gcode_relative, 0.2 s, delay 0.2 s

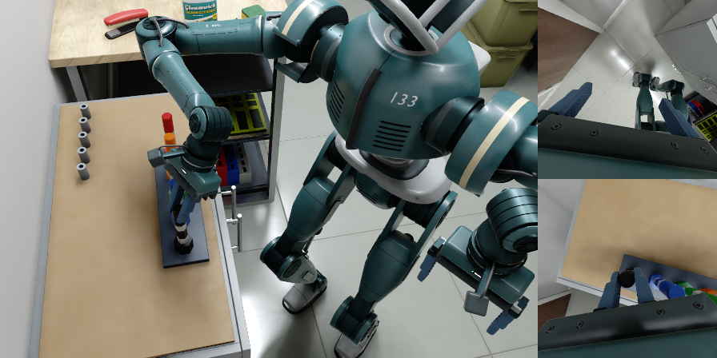R 454 -176 157, 43 -4 -90, -9 -100 0, 23. L 298 320 277, 0 0 -100, 0 -100 0, 110. Base. Camera 751 322 939, -48 -43 -77, -70 71 4

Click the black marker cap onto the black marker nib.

T1 G91 G1 X0.3 Y-0.8 Z-5.0 A0.0 B0.0 C0.0 S0.0
